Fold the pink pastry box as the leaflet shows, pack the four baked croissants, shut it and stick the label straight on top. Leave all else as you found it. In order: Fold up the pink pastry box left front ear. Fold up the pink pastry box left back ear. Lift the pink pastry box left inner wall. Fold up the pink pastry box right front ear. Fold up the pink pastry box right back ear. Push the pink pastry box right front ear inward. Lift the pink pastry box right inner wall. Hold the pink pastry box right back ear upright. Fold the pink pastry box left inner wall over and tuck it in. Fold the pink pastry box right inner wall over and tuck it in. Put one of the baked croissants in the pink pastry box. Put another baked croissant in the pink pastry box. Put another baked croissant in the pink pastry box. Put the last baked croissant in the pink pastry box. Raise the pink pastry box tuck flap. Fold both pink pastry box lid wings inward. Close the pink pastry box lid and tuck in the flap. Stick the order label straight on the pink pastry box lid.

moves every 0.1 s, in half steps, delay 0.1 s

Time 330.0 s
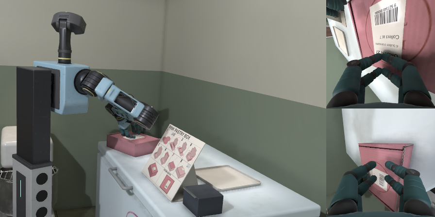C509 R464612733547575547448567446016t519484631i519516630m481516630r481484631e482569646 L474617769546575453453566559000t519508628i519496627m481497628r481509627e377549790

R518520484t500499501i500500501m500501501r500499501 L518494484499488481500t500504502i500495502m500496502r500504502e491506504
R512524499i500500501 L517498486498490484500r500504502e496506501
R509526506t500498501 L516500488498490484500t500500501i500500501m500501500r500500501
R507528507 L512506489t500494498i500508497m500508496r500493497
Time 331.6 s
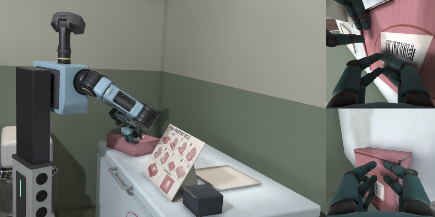C509 R468619732546574548448567447014t519484631i519514630m481514630r481484631e482568640 L468619754560568457458572555000t518505628i519494629m481497628r481509628e371546794

Ri500508502 L454504474i500511495
L458504500t500496499m500511495r500490496
Ri500509503m500508503 L468504528t501500500i500507497m500506497r500494498
L494502546t500505502i500499501m500499501r500502501
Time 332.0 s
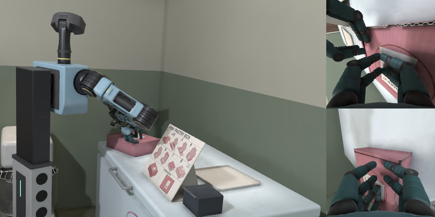C509 R468619732546574549448567447014t519484631i519514630m481514631r481484631e482569640 L462620751560568457458572555000t518505628i519493629m481497629r481509629e368541796

R500506500 L521502556t500505502
Ri500509502m500509502 L540502560
L549504558t500501500i500506497m500505497r500495498e517536486
Ri500510502 L552504559t500497499i500513494m500511494r500489495e529532482
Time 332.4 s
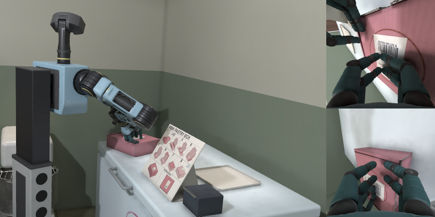C509 R468618732547574549449567447014t519484631i519515631m481515631r481484631e482569640 L465619760559568456458572555000t519505628i519492630m481496630r481510629e365547796

Rm500510502 L549504558t500496499m500512494r500488495e532528479
L532504558t500497499i500512494
Ri500511503 L508504556
L478504535t500497499i500513494m500511494r500489495
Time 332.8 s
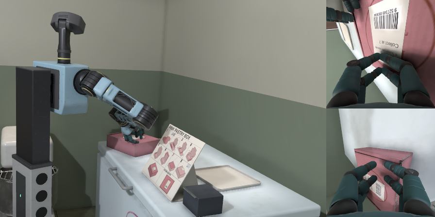C509 R468618732547574549449567447015t519484631i519515631m481515631r481484631e482568640 L472619769559568456458572555000t519504628i519493630m481497629r481509629e369551794

Rm500510503 L457504509t500497499
L446504480
Ri500511503 L442504460m500512494r500488495
Rm500511503 L443504448t500499500i500509496m500507497r500493497e466474517
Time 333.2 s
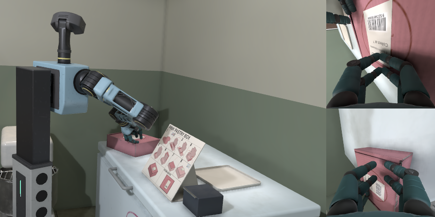C509 R468618732547574549449567447015t519484631i519515631m481515631r481484631e482568640 L466619770560568457458572555000t519504628i519493630m481497629r481509629e364551796

L445504444t500501501i500506498m500505499r500496499e473472514
Ri500512503 L444504442t500497499i500512495m500510495r500490496e475466513
L446504445t500496499i500514494m500513494r500488495e483468510
L459504460t500496498i500515493m500513493
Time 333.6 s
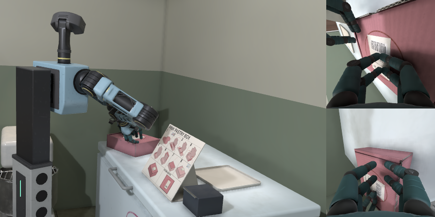C509 R468618732547574549449567447015t519484631i519515631m481515631r481484631e482568640 L457620762560567457458572555000t518504628i519493630m481497630r481509629e359546798

Rm500511503 L478502476
Lt500501503i500503501m500498502r500499502
Rm500512503
Ri500512503 Lr500498501
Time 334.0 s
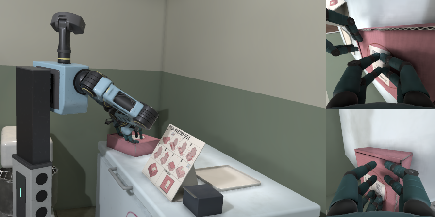C509 R468618732547574549449567447015t519484631i519516631m481516631r481484631e482568640 L453619758560567457458572555000t518504630i519491632m481495631r481509631e358543799

Lt500500501r500496500
R499492498t500488500i500526501m500525501r500488500 L496484501t500517501i500491499m500487500r500510500
R500462497t500485500i500532500m500531500r500485500 L489446505t501529500i500479498m500475499r500522500
R507436493i500534499m500533499 L470416519t501532499i500478499m500476499r500522500
R517420486i500528497m500527497 L444406535t500528497i500484499
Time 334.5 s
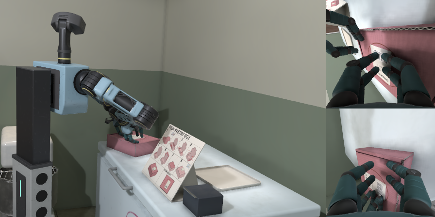C509 R469616732547574548449567447033t519475631i519525632m481525632r481477632e482568640 L453617758559568456458572555014t518515631i519485632m481485632r481515632e357541800

R530414481i500507499m500505499 L421412547t500507499
R537416476i500489500m500489500 L409420555t500497501e382474503
R544418476i500483501m500484501 L406424558e379480496
R546420475 L407426559t500495501e377486487
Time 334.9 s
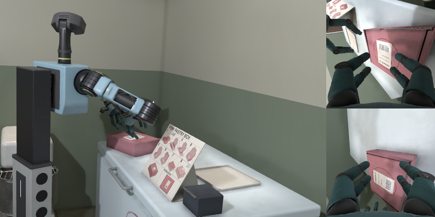C509 R473604729546574548448567447061t519469631i519546631m481544631r481469631e485561636 L443603765560568457458572555050t519536630i519469631m481469631r481530632e341534802

R539432479i500492500m500493500 L423438548e405494484
R524458485 L449462529
hold
L492496503
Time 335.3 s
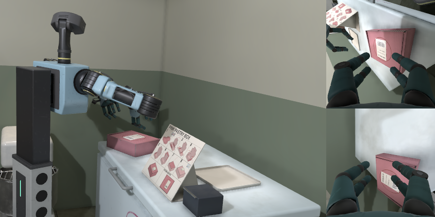C509 R479592726546574548448567447047t519469631i519532631m481532631r481469631e486554630 L430592774560567457458572555046t519531631i519469631m481469631r481531632e324532800

hold
R500500497
hold
hold
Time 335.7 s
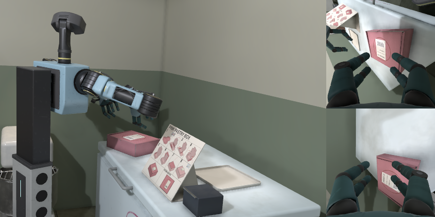C509 R480592726546574548448567447047t519469631i519532631m481532631r481469631e486553629 L429592774559568456458572555046t519531631i519469631m481469631r481531632e323532800

hold
hold
hold
hold
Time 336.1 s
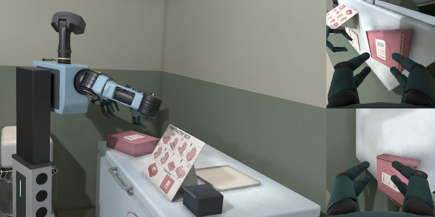C509 R480592725547574548448567447047t519469631i519532631m481532631r481469631e486553629 L429592774559568456458572555046t519531631i519469631m481469631r481531632e323532800

hold
hold
hold
hold
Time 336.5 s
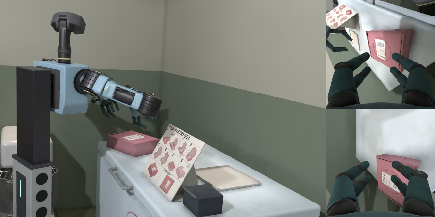C509 R480592726546574548448567447047t519469631i519532631m481532631r481469631e486553629 L429592774559568456458572555046t519531631i519469631m481469631r481531632e323532800

hold
hold
hold
hold
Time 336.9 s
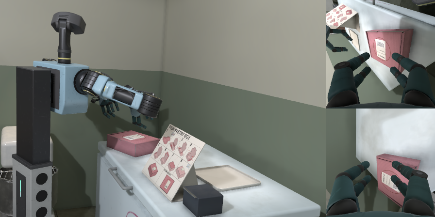C509 R480592726546574548448567447047t519469631i519532631m481532631r481469631e486553629 L429592774559568456458572555046t519531631i519469631m481469631r481531632e323532800

done
